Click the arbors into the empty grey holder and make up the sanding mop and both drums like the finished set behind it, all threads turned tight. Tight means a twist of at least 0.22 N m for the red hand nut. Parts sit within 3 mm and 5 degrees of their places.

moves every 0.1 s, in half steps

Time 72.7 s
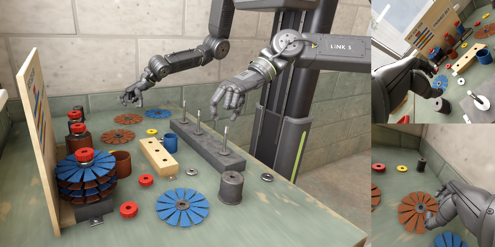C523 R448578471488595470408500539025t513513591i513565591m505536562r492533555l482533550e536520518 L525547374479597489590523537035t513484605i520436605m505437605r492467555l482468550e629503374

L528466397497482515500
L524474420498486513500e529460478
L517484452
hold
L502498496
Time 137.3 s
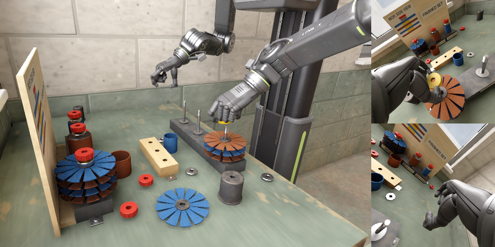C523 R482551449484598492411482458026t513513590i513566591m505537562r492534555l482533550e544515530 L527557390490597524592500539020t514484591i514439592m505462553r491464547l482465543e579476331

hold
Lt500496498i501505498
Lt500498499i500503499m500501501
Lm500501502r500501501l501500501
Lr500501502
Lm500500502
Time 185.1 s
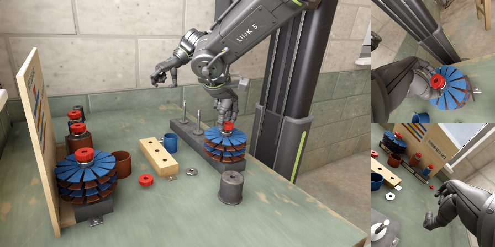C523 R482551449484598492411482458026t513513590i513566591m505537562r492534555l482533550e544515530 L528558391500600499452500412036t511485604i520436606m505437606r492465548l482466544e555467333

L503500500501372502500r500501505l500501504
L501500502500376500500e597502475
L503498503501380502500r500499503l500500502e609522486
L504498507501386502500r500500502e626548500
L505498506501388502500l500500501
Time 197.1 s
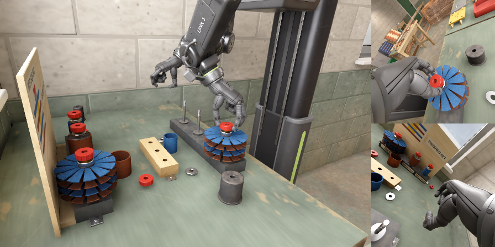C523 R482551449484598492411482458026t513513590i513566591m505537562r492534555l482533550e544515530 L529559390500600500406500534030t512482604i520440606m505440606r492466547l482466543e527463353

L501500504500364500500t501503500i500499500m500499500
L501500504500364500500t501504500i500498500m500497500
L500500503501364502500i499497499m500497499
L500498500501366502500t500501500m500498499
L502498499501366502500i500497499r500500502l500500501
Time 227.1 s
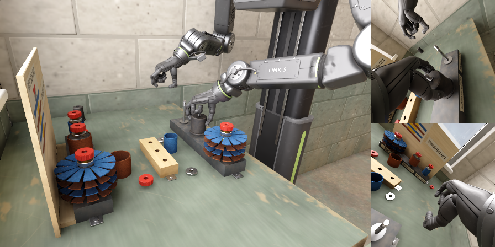C523 R482551449484598492411482458026t513513590i513566591m505537562r492534555l482533550e544515530 L513568422485599509585517451044t512490604i520434605m505434605r492465547l482466543e588507354

L500472500t501500500i500501500m500501500r500500499
L497454497500496500500t500501500i500499500m500499500r500501500
L491442492500490500500t500501500i500498500m500498500r500501500
L470438473500482500500t500501500i500497500m500497500
L447444453500476500500t500502500i500496500m500496500e479486484
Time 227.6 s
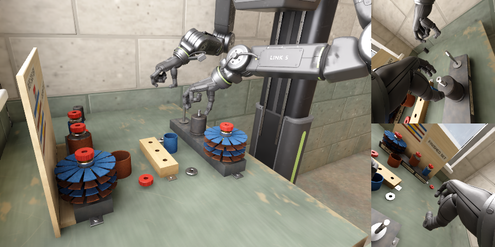C523 R482551449484598492411482458026t513513590i513566591m505537562r492534555l482533550e544515530 L511559420485599508588517456048t512492604i520431605m505431605r492466547l482466543e588505352

L427472436500472500500t500507500i500492500m500492500r500500503l500501503e470490486
L415498428501470502500t500510500i500489500m500489500r500501503e466496494
L411518423500470503500r500501506l500501505
L411524423500470503500
L413526422498470501500l501500503
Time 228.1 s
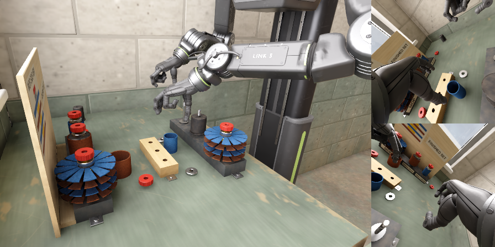C523 R482551449484598492411482458026t513513590i513566591m505537562r492534555l482533550e544515530 L492558404483598505595518476070t512502604i520419605m505420605r492467553l482467548e580504351

L412526425498470501500r500500502
L411526423498470501500
L411526423498470501500l500500501
L414526424498470501500r500499501
L418524428498472504500e441504526
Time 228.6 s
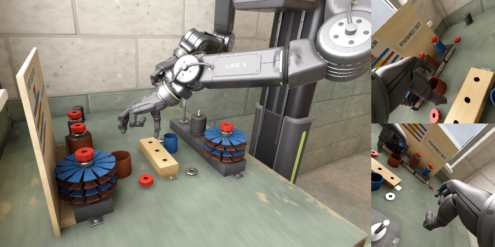C523 R482551449484598492411482458026t513513590i513566591m505537562r492534555l482533550e544515530 L470564385482598501598518501071t512503604i520419605m505419605r492466555l482467550e569506355

L428522437498476504500
L444516450498480501500
L468510472
hold
L499500498
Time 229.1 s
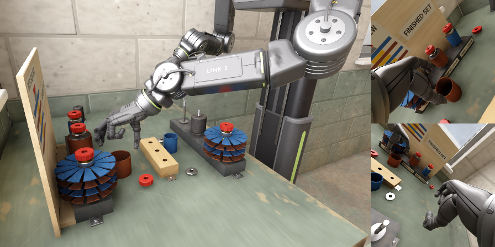C523 R482551449484598492411482458026t513513590i513566591m505537562r492534555l482533550e545515530 L461567376482598498598518511071t512503604i520419605m505419605r492466555l482467550e561506359

hold
hold
L498510501
L496524501
L497538500
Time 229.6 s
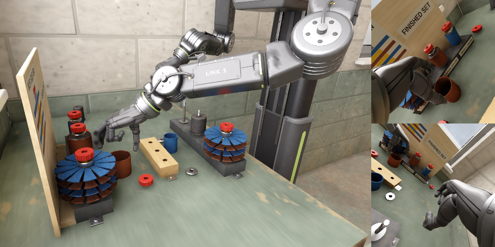C523 R482551449484598492411482458026t513513590i513566591m505537562r492534555l482533550e544515530 L460570376482598498598518511071t512503604i520419605m505419605r492466555l482467550e560506360

L500544500
L501542502
L503534500
L503522500
L503516500
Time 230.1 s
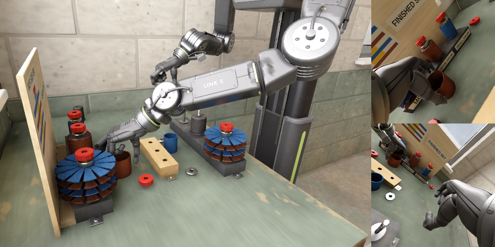C523 R482551449484598492411482458026t513513590i513566591m505537562r492534555l482533550e545515530 L460578376482598498598518511071t512503604i520419605m505419605r492466555l482467550e558508365

hold
hold
hold
Lt500497500i500503500m500503500
Lt500495500i500505500m500505500
Lt500495500i500505500m500505500
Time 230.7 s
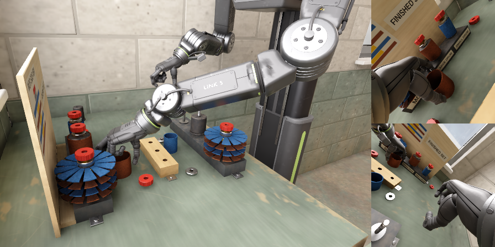C523 R482551449484598492411482458026t513513590i513566591m505537562r492534555l482533550e544515530 L460579376482598498598518511063t513499604i520423605m505423605r492466555l482467550e558509366

Lt500495500i500505500m500505500
Lt500495500i500505500m500505500
Lt500495500i500505500m500505500
Lt500495500i500505500m500505500
Lt501500500i500501500m500505500
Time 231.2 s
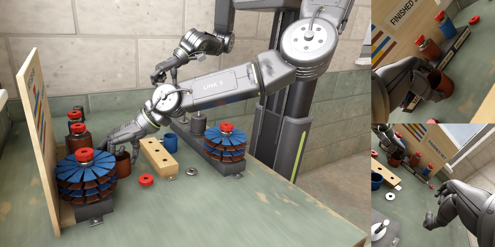C523 R482551449484598492411482458026t513513590i513566591m505537562r492534555l482533550e544515530 L460579376482598498598518511053t513494604i520429605m505429605r492466555l482467550e558509366

Lt500498500i500501500m500501500
Lt500492500i500503500m500502500r500500499l500500499
Lt500486500i499505500m500503499r500500497l500500498
Lt500486499i499506500m500505499l501500498
L501496502i499507500m500507499l501500498
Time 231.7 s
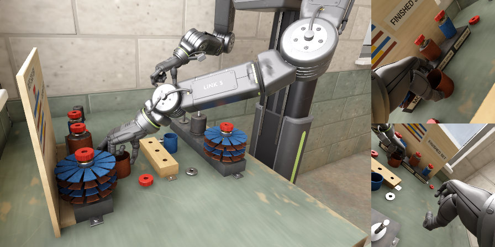C523 R482551449484598492411482458026t513513590i513566591m505537562r492534555l482533550e544515530 L460579376482598498598518511051t512492605i520429605m505429605r492466553l482467548e558509366

L501486502r500500498l501500498
L504472502r500500498l500500498
L515454511498504501500r500500498l500500498
L529440522498508501500
L551432541500512500500m500506499r500500498l500500498
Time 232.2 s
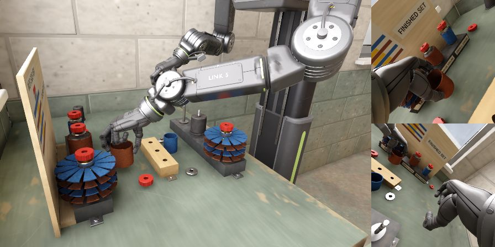C523 R482551449484598492411482458026t513513590i513566591m505537562r492534555l482533550e544515530 L463570379481598498598519508050t512493604i520430606m505430605r492466550l482467546e561508362

L568432555500514500500e557490459
L577434566502516499500
L581434570502518499500r500499498l500499499
L582434569502518499500
L584436571500518500500
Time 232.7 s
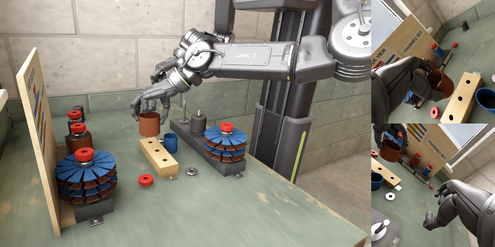C523 R482551449484598492411482458026t513513590i513566591m505537562r492534555l482533550e544515530 L480555393481598500598519496050t512493604i520430606m505430605r492465548l482466544e574506354

L584438571500518500500
L586444574500518500500r499499499l500499499e540492485
L588452575502518499500
L590464578502516499500
L593484578502516499500
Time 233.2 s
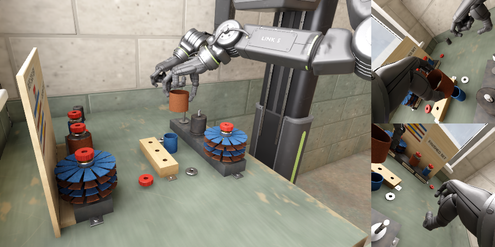C523 R482551449484598492411482458026t513513590i513566591m505537562r492534555l482533550e544515530 L499544409481598503597519484050t512493604i520430606m505430605r491464547l482465543e584505352

L590498578500516500500
L578510567500516500500
L561516553500512500500
L537514531
hold
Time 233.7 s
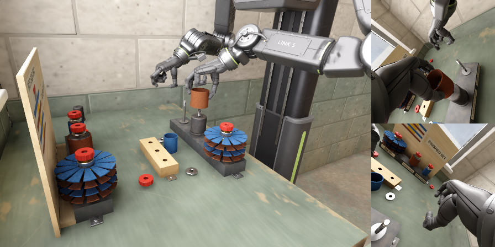C523 R482551449484598492411482458026t513513590i513566591m505537562r492534555l482533550e544515530 L513546421481598504595519475050t512493604i520430606m505430605r491464547l482465543e592508356

L505500503502502499500
hold
hold
hold
L501506502
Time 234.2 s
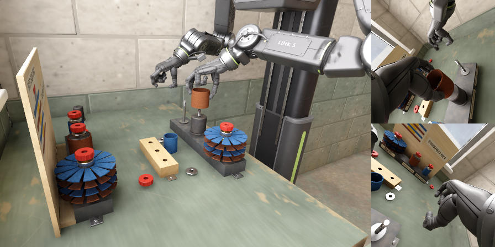C523 R482551449484598492411482458026t513513590i513566591m505537562r492534555l482533550e544515530 L513546421482598505595519475050t512493604i520430606m505430605r491464547l482465543e592508356

L501514502500500497500
L503524503e496500501
L501528502
L501526502
L501524502
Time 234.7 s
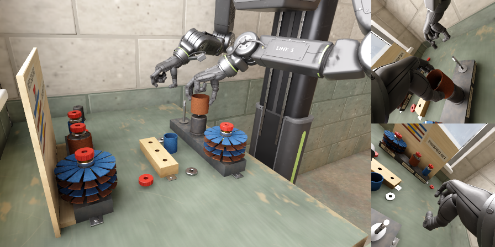C523 R482551449484598492411482458026t513513590i513566591m505537562r492534555l482533550e544515530 L513551421483598505595518475050t512493604i520430606m505430605r491464547l482465543e592508356

L501518502
L501514502
L501512502
L501514502
L503520500
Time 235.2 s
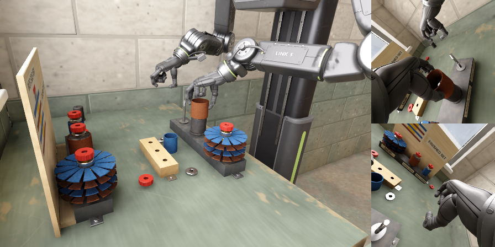C523 R482551449484598492411482458026t513513590i513566591m505537562r492534555l482533550e544515530 L513555422483598505595518475050t512493604i520430606m505430605r491464547l482465543e593509357

L503526500
L503536500
L501544502
L502544499
L503538500
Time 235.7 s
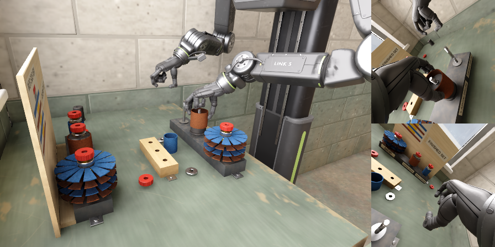C523 R482551449484598492411482458026t513513590i513566591m505537562r492534555l482533550e544515530 L513564422483598505595518475050t512493604i520430606m505430605r491464547l482465543e594510359

L501528502
L501520502
L501512502
hold
hold
hold
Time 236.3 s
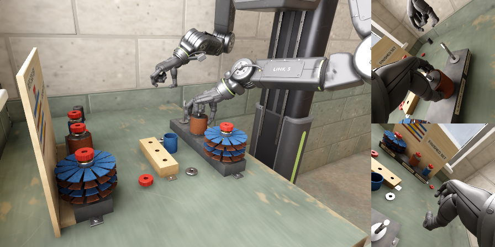C523 R482551449484598492411482458026t513513590i513566591m505537562r492534555l482533550e544515530 L513568422483598505595518475050t512493604i520430606m505430605r491464547l482465543e594511361

L500486500t501490500i500505500m500504500
L500472500t500497500i500502500m500501500
L499454496500498500500t500501500i500499500m500499500
L494444490500494497500t500501500i500499500m500499500e489488478
L479442466499492496500t500501500i500498500m500498500e478480468
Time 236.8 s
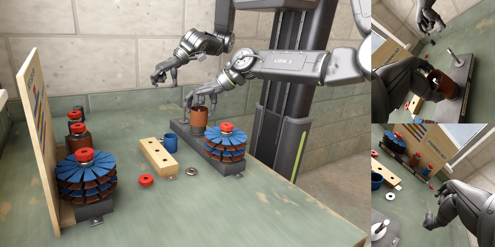C523 R482551449484598492411482458026t513513590i513566591m505537562r492534555l482533550e544515530 L513561421484598505596517476053t512495604i520429606m505429606r491464547l482465543e594510359

R500502497500502500500 L462450440499488493500t500502500i500497500m500497500e471474459
R501518483500506497500 L448478418499488493500t500505500i500494500m500494500r500500501l500501501e468472459
R502538462499514493500 L442506407499486493500m500494500r500502503e467474465
R503562439498522488500 L440526402498486491500t501503500r500501505l500502504
R505578422498530486500e504532397 L439532400498486491500r500501503l500501503
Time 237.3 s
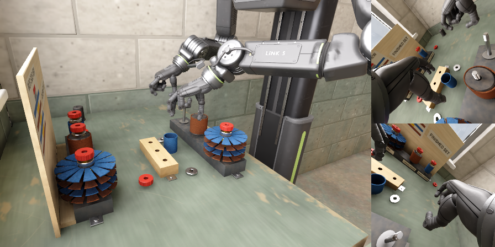C523 R482557444487599493408485465026t513513590i513566591m505537562r492534555l482533550e546518521 L502558404489599503598511485064t512499604i520422606m505422606r491466550l481466544e587504351

R507588413497532484500e476528397 L440536402498486491500r500500502l501501505
R506588414497532484500e462522403 L440536402499486493500r500499503
R503576426497528487500e472516411 L438538403499484493500l501500503
R502560443497522490500 L438538406498484494500r500500503
R503534466498514494500 L441538409496486493500l500500501
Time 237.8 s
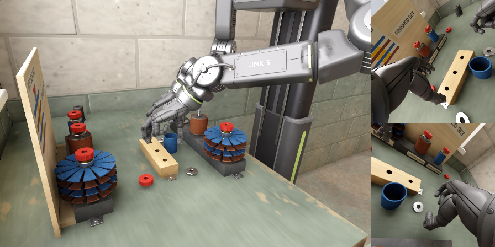C523 R483576426496600493401495487026t513513590i513566591m505537562r492534555l482533550e542523500 L488567381495600502600505496065t513499604i520422606m505422606r491465554l482467550e578501348

L446536412496488493500
L454532424498488494500
R501500504 L462526440499490496500
L477514467
L491506487
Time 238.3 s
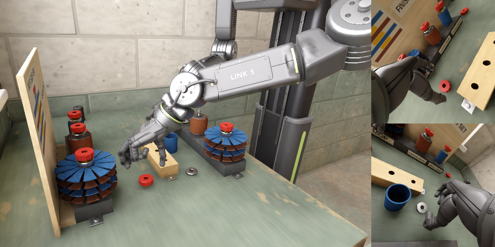C523 R484578424497600493401497490026t513513590i513566591m505537562r492534555l482533550e542523497 L478574365500600501600500504065t513499604i520422606m505422606r492466555l482467550e568499348

L499500498
hold
hold
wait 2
R500500503
R498500504
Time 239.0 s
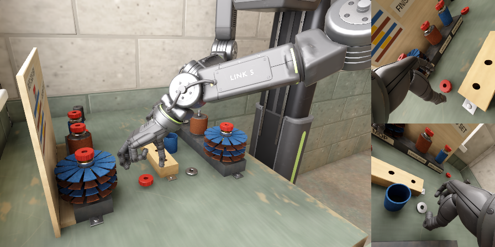C523 R484578424497600493401497490026t513513590i513566591m505537562r492534555l482533550e542523497 L478574365500600501600500504065t513499604i520422606m505422606r491466555l482467550e567499348

hold
hold
R500498503
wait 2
R501512502e484500503 Lt500495500i500504500m500505500
R502524499e471500503 Li500509500m500510500
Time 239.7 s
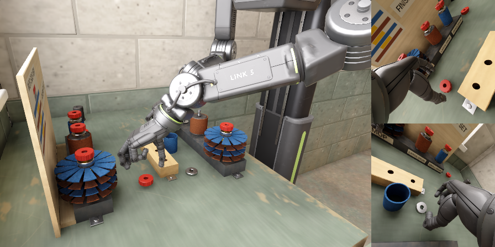C523 R483579424497600493401497490026t513513590i513566591m505537562r492534555l482533550e541523497 L478574365500600501600500504060t513497605i520424606m505424606r492466555l482467550e568499348

R500540494e459500501 Lt500495500i500504500m501505500
R500548494e459500495 Lt500495500i500504500m501505500
R500546494e468500490 Lt500495500i500503500
R500536497 Lt500498500i500501500m500502500
R502524499 Lt500494500i500503500m500504499r500500499l500500499
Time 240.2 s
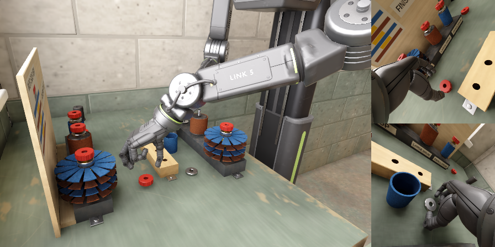C523 R483588423497600493401497490026t513513590i513566591m505537562r492534555l482533550e534523497 L478574365500600501600500504048t513491604i520430606m506431606r492466555l482467550e567499348

R502516499 Lt500499500i500500499m500501500r500500501l501500500
Lt500494500i500503500m500503500r500501500l501500499
R501504502 Lt500501500i500500499m500499500r500500501l501500500
Rt501500500 Li500500501
Li500499500l500500501
hold
Rt501501501i500497500 L501498502
Rt500503500i500495500
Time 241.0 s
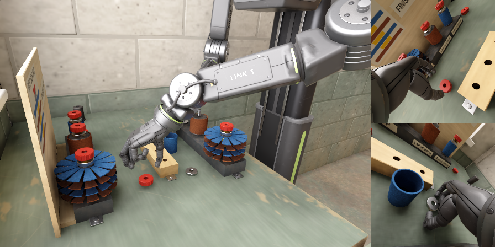C523 R483590422498600493401497490025t513513590i513566591m505537562r492534555l482533550e534523496 L478574365500600501600500504045t513490605i520432605m506432605r492466556l482467550e567499349

hold
Rt500504500i500495500
Ri501495500
Ri501495500
Rt501503501i501495500
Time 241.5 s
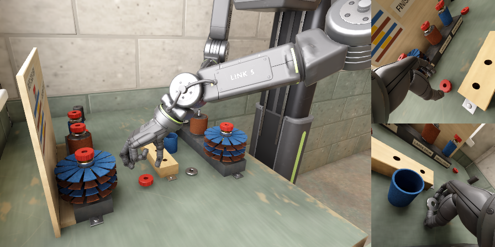C523 R483590422498600493401497490018t513516590i514558591m505537562r492534555l482533550e534523496 L478574365500600501600500504045t513490605i520432605m506432605r492466556l482467550e568499348

Rt500500501i500499500
Rt500502500i500497499m500500499r500500499l500500499
Rt501505499i501495497m500500497r500500497l501500498
R500500503i501494497
R500488503t500507498i501492497m500500497l501500498
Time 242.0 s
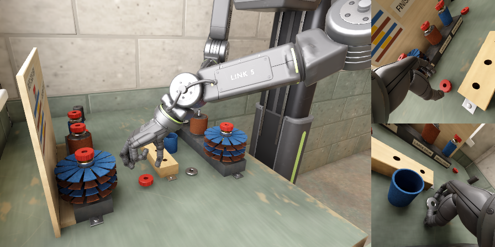C523 R483590422498600493401497490016t514518590i515557591m505537560r492534553l482533548e534523496 L478574365500600501600500504045t513490605i520432605m506432605r492466556l482467550e568499348

R501470502500498500500m500500497r500500498l501500498
R507444502500490500500t500506498r500500498
R517422501500478500500m500500497r500500498l500500498
R533406501500468500500
R551398501500460500500m500500498r500500498l500500498e493494556
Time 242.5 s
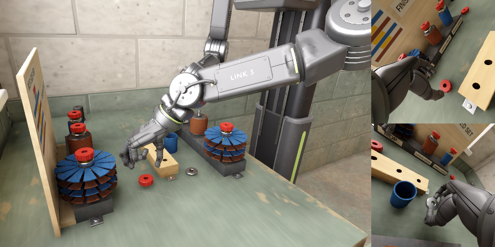C523 R485577422498600493402497479015t514519591i514558592m505537555r492533550l482533546e534523502 L478574365500600501600500504045t513490605i520432605m506432605r492466556l482467550e568499348

R571400500500456500500m500500498r500501498
R584410500500454500500
R597420499500452500500
R601432498500454500500m500501499r500501499l500501499e516494534
R589462500500460500500e529494525
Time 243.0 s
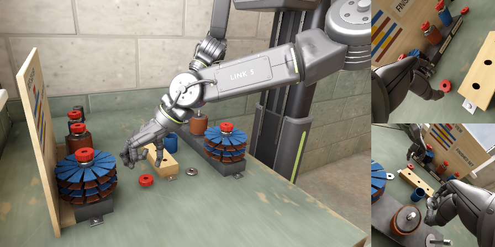C523 R504558422500600493415496447015t514519591i514558592m505537553r492534548l482533544e535521513 L478574365500600501600500504045t513490605i520432605m506432605r492466556l482467550e568499348

R571492500500468497500e527496519
R543506501500480497500
R520506502r499501499l500501499
hold
hold
